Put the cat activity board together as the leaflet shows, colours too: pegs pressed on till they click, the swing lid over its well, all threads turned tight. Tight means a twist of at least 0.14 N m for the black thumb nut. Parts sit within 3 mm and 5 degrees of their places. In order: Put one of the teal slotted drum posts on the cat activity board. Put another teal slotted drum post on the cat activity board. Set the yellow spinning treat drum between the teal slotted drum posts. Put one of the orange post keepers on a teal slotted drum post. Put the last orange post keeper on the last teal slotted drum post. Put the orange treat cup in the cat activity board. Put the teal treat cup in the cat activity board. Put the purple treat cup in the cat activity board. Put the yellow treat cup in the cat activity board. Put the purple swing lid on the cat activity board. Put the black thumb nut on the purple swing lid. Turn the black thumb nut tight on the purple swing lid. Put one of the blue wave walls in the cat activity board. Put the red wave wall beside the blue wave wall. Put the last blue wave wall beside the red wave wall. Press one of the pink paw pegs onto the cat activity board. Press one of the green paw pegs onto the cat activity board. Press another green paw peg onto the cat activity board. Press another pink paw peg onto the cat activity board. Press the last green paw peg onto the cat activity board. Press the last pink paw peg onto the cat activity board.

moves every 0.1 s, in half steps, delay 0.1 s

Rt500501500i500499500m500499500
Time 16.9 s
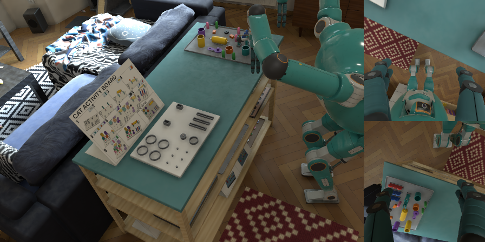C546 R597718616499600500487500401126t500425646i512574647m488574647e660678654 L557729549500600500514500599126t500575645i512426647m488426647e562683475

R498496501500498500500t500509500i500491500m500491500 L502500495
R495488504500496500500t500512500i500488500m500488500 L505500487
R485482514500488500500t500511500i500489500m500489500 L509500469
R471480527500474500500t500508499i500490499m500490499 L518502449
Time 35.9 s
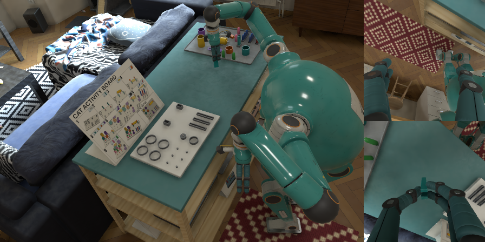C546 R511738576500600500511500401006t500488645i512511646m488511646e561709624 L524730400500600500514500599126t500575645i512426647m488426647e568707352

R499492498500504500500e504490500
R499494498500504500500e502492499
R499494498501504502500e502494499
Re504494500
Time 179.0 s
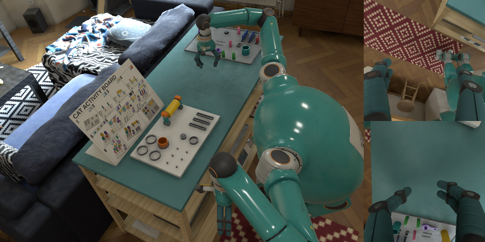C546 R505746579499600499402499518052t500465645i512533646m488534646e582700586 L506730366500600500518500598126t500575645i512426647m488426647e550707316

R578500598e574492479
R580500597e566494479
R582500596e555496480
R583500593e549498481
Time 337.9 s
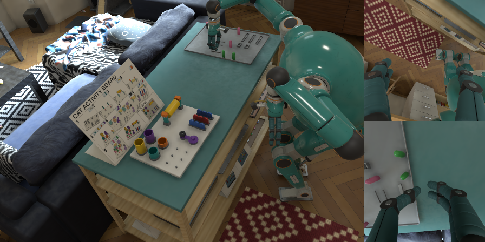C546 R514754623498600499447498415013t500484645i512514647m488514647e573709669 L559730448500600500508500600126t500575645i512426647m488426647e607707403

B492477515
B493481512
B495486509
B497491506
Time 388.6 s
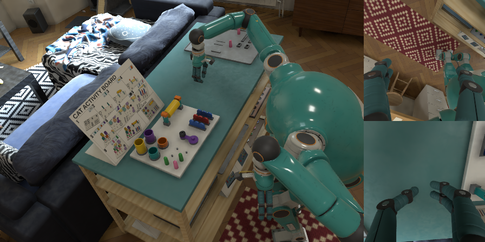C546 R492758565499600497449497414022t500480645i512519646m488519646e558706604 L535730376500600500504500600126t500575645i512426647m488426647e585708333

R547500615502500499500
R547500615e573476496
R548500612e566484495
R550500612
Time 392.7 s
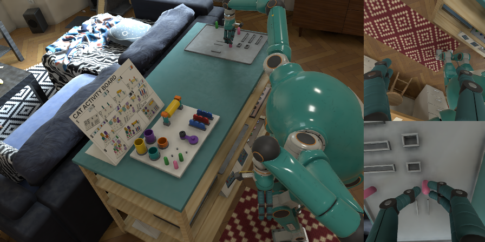C546 R538771658500600501449501414013t500485645i512514647m488516647e588699603 L535730376500600500504500600126t500575645i512426647m488426647e585707333

Rt500505500i500495500m500495500
Rt500500501i500498500m500495500
Rt500505498i500496498m500497498
Rt500514493i500490495m500491495
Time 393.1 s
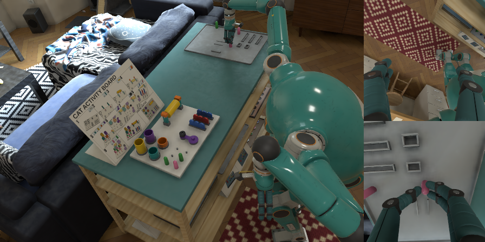C546 R538770658500600501449501414008t500486646i512510647m488512647e588699603 L535730376500600500504500600126t500575645i512426647m488426647e585707333

R500500500t500522488i500484492m500485492
R500492500t500522487i500484492m500484492
R502480499t500521489i500484493m500483493
R500464496
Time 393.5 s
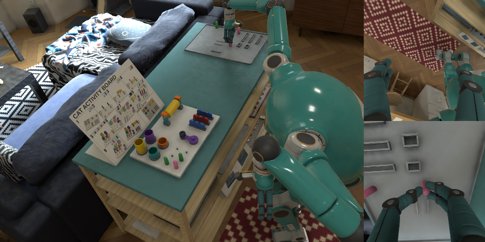C546 R538769658500600501449501414004t500489644i512509646m488511646e588699603 L535730376500600500504500600126t500575645i512426647m488426647e585707333

R495450489
R484442472
R475442452
R463450429
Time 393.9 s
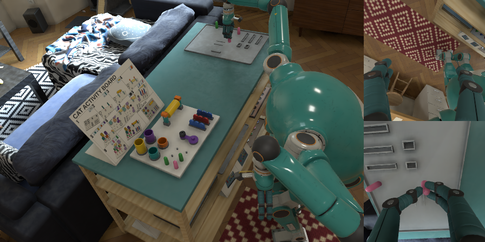C546 R535758654500600501449501414004t500489644i512509646m488511646e590697602 L535730376500600500504500600126t500575645i512426647m488426647e585707333

R454462409
R447476399498500501500
R444488394e498502501
R445496391
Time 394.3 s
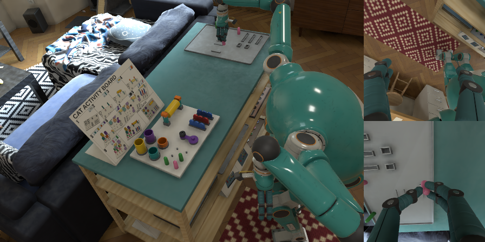C546 R525751634499600501449501414004t500489644i512509646m488511646e592694600 L535730376500600500504500600126t500575645i512426647m488426647e585707333

R445498391
R447500390496500500500
R447500390
R448500392
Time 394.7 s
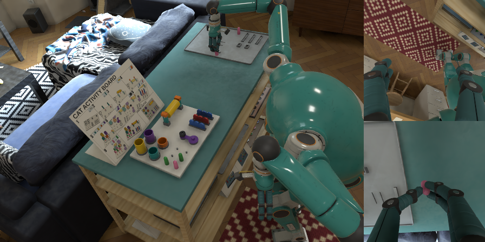C546 R513751610499600500449500414004t500489644i512509646m488511646e589695601 L535730376500600500504500600126t500575645i512426647m488426647e585708333

R448500392
R449500391498500501500
R449500389
R449500389496500502500
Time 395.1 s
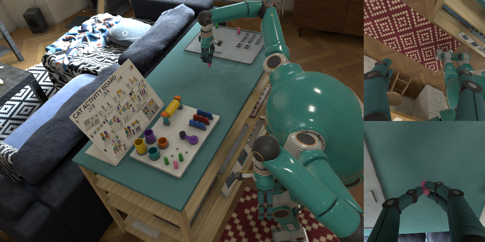C546 R502751586499600499449499414004t500489644i512509646m488511646e577699604 L535730376500600500504500600126t500575645i512426647m488426647e585708333

R450502388
R453500389e402532490
R452500388e395532480
R452498388e391530468
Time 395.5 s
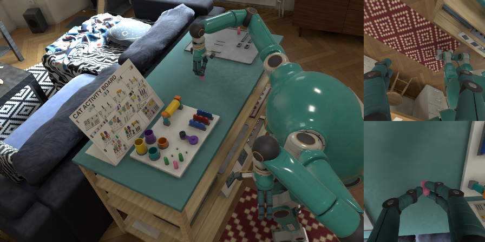C546 R491751562498600498449497414004t500489644i512509646m488511646e557706604 L535730376500600500504500600126t500575645i512426647m488426647e585708333

R453502389498500501500e392526457
R452500388
R454500387t500519490i500484492m500482491
R456500386498500501500
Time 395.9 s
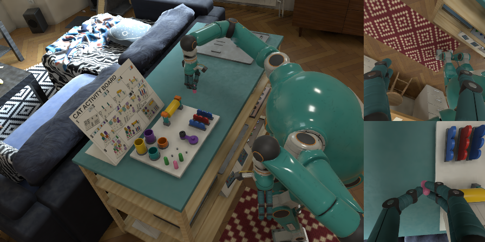C546 R480751534498600497449496414004t500489644i512509646m488511646e528713591 L535730376500600500504500600126t500575645i512426647m488426647e585708333

R458500387496500502500
R458500387
R458500385e430498411
R458500385499498503500e439494405
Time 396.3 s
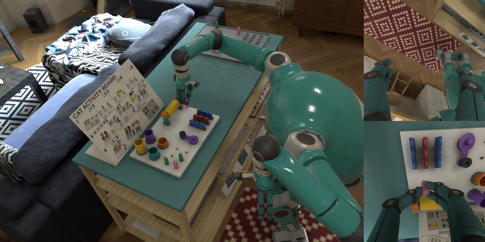C546 R472751513498600496449495414004t500489644i512509646m488511646e514715578 L535730376500600500504500600126t500575645i512426647m488426647e585708333

R459500384e446494402
R462500385496500502500 Le502500499
R462500385
R461500383497500504500
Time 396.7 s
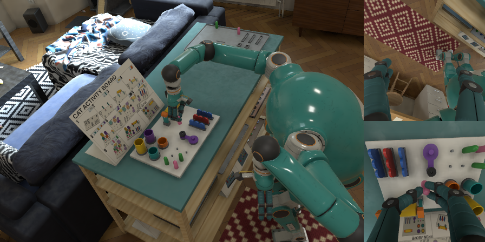C546 R463751488497600494450494414004t500489644i512509646m488511646e502713556 L535730376500600500504500600126t500575645i512426647m488426647e584708333

R463510387
R466516399
R472526416
R482536440
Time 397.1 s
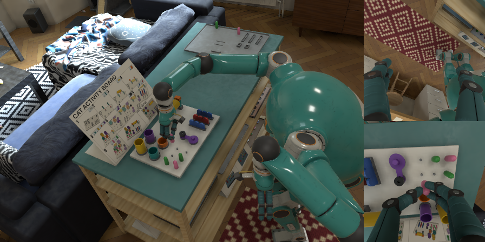C546 R455754462497600494450493414004t500489644i512509646m488511646e497713527 L535730376500600500504500600126t500575645i512426647m488426647e585708333

R490542465496500502500
R493538486
R498526496
R500512500
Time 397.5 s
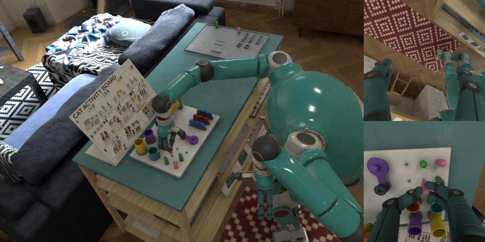C546 R453761458496600493450492414004t500489644i512509646m488511646e496717523 L535730376500600500504500600126t500575645i512426647m488426647e585708333

R500504500
hold
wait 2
R501504502501500502500
R501508502
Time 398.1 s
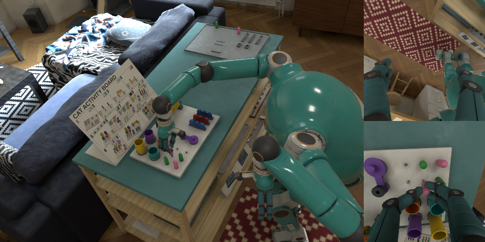C546 R453762458496600493450492414004t500489644i512509646m488511646e496718523 L535730376500600500504500600126t500575645i512426647m488426647e585708333

R501510502503500501500
R503510501504500503500
R502512499
R500512500
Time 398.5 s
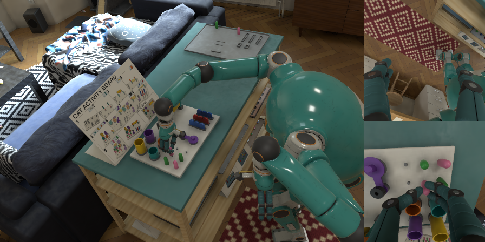C546 R454765458494600495450492414004t500489644i512509646m488511646e496719524 L535730376500600500504500600126t500575645i512426647m488426647e585708333

R500510500
R500510500
R500516500
R500520500
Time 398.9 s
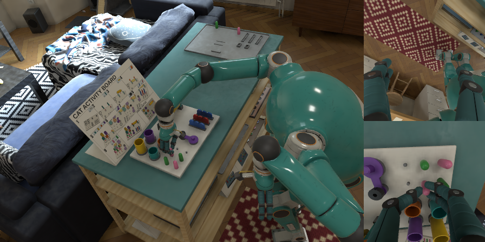C546 R454766458494600494450492414003t500489644i512508645m488511646e496720524 L535730376500600500504500600126t500575645i512426647m488426647e585708333

R498522501
R498522501
R498524501
R499526503
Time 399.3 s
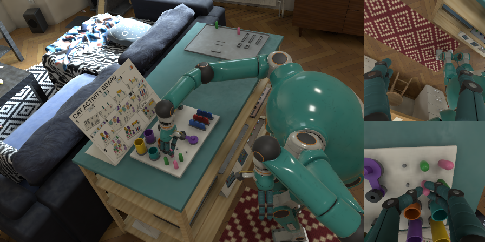C546 R454768458494600494450492414003t500489644i512508645m488511646e496721524 L536730376500600500504500600126t500575645i512426647m488426647e585708333

R499522503
hold
R498522501t500520490m500484493
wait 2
R497502499500500500500
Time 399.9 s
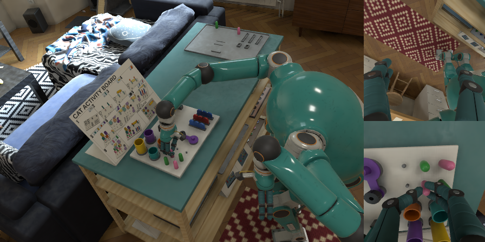C546 R454768458494600494450491414003t500490644i512508645m488511645e496721524 L536730376500600500504500600126t500575645i512426647m488426647e585708333

hold
hold
hold
R500500500
hold
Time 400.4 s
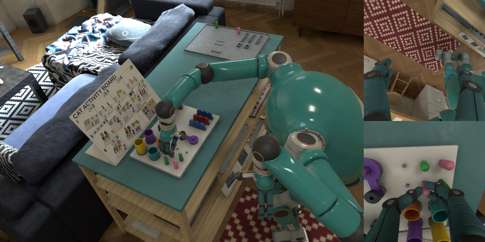C546 R454768458494600494450491414003t500490644i512508645m488511646e496721524 L535730376500600500504500600126t500575645i512426647m488426647e585708333

hold
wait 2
R498512501t500510496i500492497m500491497
R498522501502500499500t500501500i500499500m500499500
R498522501t500498500i500502500m500502500
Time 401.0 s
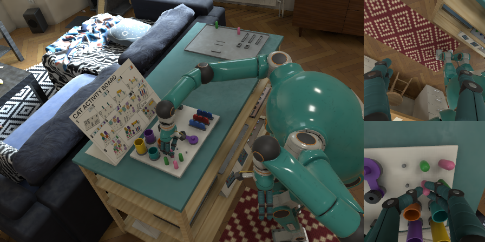C546 R454768458493600493450491414004t500489644i512509645m488512646e496721524 L535730376500600500504500600126t500575645i512426647m488426647e585708333

Rt500497500i500503500m500503500
Rt500497500i500504500m500504500
Rt500495500i500507500m500505500
R501496502t500494501i500508501
